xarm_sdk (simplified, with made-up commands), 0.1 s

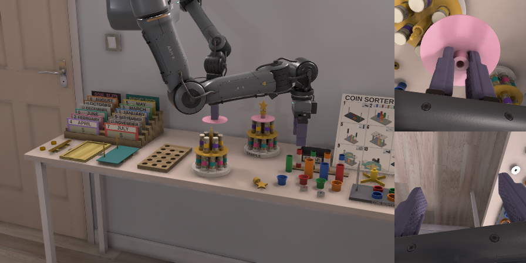R 483 -87 286, 0 0 -100, 0 100 0, 94. L 193 356 211, 1 0 -100, 3 100 0, 20. Base. Camera 309 -1626 824, -9 94 -32, 100 9 -1
right.set_servo_cartesian([483.0, -86.9, 286.3, -180.0, 0.0, -180.0])
right.set_gripper_position(850)
left.set_servo_cartesian([193.4, 355.9, 211.1, 179.8, 0.4, 178.5])
left.set_gripper_position(179)
base.move(0.0, 0.0, 0.0)

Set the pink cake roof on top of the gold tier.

right.set_servo_cartesian([483.1, -87.0, 286.7, -180.0, 0.0, -180.0])
left.set_servo_cartesian([186.2, 315.1, 223.1, 179.9, 0.2, 178.5])
left.set_gripper_position(147)
